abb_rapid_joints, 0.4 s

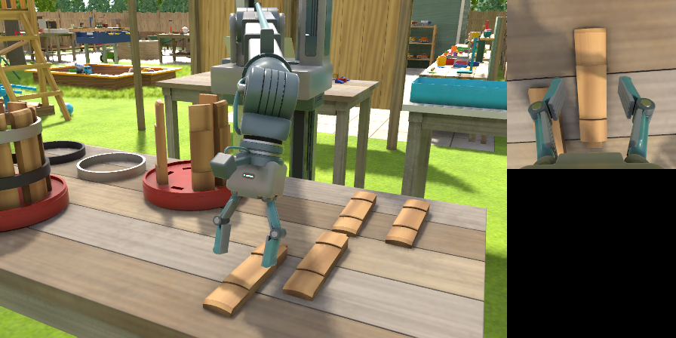R joints -25 85 243 247 -10 -68 -149, 983 399 53, 33 -2 -94, -7 -100 0, 66. Torso joints 634. Base. Camera 1505 651 372, -86 -39 -32, -42 91 0
MoveAbsJ [-25.2,85.4,243.3,247.4,-10.0,-68.4,-148.6], vmax, fine, tool0;
g_MoveTo 66.2;
Set_torso [633.8];
Set_base [0.0,0.0,0.0];

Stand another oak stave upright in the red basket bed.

MoveAbsJ [-25.3,84.4,244.3,248.4,-10.7,-67.0,-147.8], vmax, fine, tool0;
Set_base [0.0,0.2,0.0];
